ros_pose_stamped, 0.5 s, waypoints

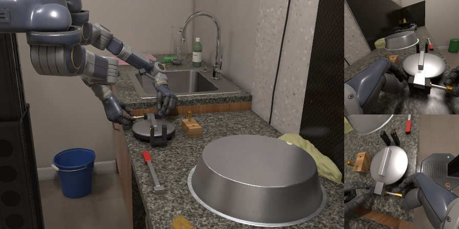R 286 317 40, 69 41 -60, 2 -84 -54, 14, tips 15 31 125, 24 58 126, 6 62 126, -10 40 66, -21 39 60. L 417 327 45, -25 -47 -85, -56 78 -27, 1, tips 15 -36 124, 24 -52 126, 6 -52 125, -10 -41 66, -22 -39 60. Base. Camera 215 -1152 617, 15 92 -36, 99 -16 1
right_pose: {position: {x: 0.2862, y: 0.3166, z: 0.0405}, orientation: {x: -0.890, y: 0.095, z: -0.358, w: 0.268}}
right_gripper: {position: 0.0138}
right_thumb: {thumb_x: 0.0147, thumb_y: 0.0308, thumb_z: 0.1248}
right_index: {index_x: 0.0239, index_y: 0.0576, index_z: 0.1256}
right_middle: {middle_x: 0.0064, middle_y: 0.0615, middle_z: 0.1257}
right_ring: {ring_x: -0.0098, ring_y: 0.0403, ring_z: 0.0660}
right_little: {little_x: -0.0211, little_y: 0.0394, little_z: 0.0596}
left_pose: {position: {x: 0.4170, y: 0.3274, z: 0.0449}, orientation: {x: 0.262, y: -0.924, z: 0.200, w: 0.193}}
left_gripper: {position: 0.0010}
left_thumb: {thumb_x: 0.0153, thumb_y: -0.0360, thumb_z: 0.1241}
left_index: {index_x: 0.0239, index_y: -0.0520, index_z: 0.1260}
left_middle: {middle_x: 0.0064, middle_y: -0.0519, middle_z: 0.1255}
left_ring: {ring_x: -0.0099, ring_y: -0.0408, ring_z: 0.0656}
left_little: {little_x: -0.0215, little_y: -0.0391, little_z: 0.0595}
base: {forward: 0.0000, left: 0.0000, turn_left: 0.000}

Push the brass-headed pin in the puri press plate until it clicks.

right_pose: {position: {x: 0.2948, y: 0.3173, z: 0.0419}, orientation: {x: -0.889, y: 0.094, z: -0.358, w: 0.269}}
right_gripper: {position: 0.0000}
right_thumb: {thumb_x: 0.0170, thumb_y: 0.0525, thumb_z: 0.1170}
right_index: {index_x: 0.0216, index_y: 0.0463, index_z: 0.1213}
right_middle: {middle_x: 0.0054, middle_y: 0.0524, middle_z: 0.1216}
right_ring: {ring_x: -0.0098, ring_y: 0.0403, ring_z: 0.0601}
right_little: {little_x: -0.0203, little_y: 0.0395, little_z: 0.0553}
left_pose: {position: {x: 0.4108, y: 0.3277, z: 0.0442}, orientation: {x: 0.262, y: -0.924, z: 0.200, w: 0.193}}
left_gripper: {position: 0.0000}
left_thumb: {thumb_x: 0.0159, thumb_y: -0.0491, thumb_z: 0.1208}
left_index: {index_x: 0.0222, index_y: -0.0459, index_z: 0.1232}
left_middle: {middle_x: 0.0059, middle_y: -0.0459, middle_z: 0.1230}
left_ring: {ring_x: -0.0100, ring_y: -0.0407, ring_z: 0.0640}
left_little: {little_x: -0.0210, little_y: -0.0391, little_z: 0.0575}
base: {forward: 0.0004, left: 0.0001, turn_left: 0.000}
